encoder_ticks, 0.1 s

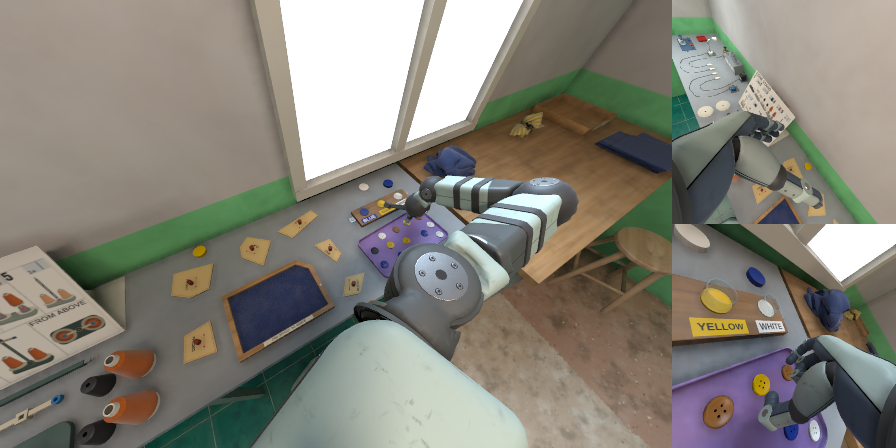R joints 88 111 60 105 44 42 -25, 219 -630 40, -1 0 -100, 17 -99 0, 28, tips 13 11 90, 13 67 91, 5 37 62, -8 34 56. L joints 166 29 70 90 79 -29 53, 467 123 626, 48 -68 -56, -56 -73 40, 81, tips 13 10 103, 18 -89 104, 3 -89 105, -11 -90 102. Torso joints 783. Base. Head -50 54. Camera 99 -58 706, 38 -45 -81, -77 -64 0
3054,3315,2728,3239,2552,2527,1763,28,13,11,90,13,67,91,5,37,62,-8,34,56,3934,2380,2842,3075,2952,1721,2654,81,13,10,103,18,-89,104,3,-89,105,-11,-90,102,783,0,0,2048,1479,2662

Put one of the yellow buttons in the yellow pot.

3049,3295,2685,3222,2502,2525,1762,21,13,13,90,13,65,91,4,37,62,-8,33,56,3934,2380,2842,3075,2952,1721,2654,81,13,10,103,18,-89,104,3,-89,105,-11,-90,102,783,0,0,2048,1479,2662
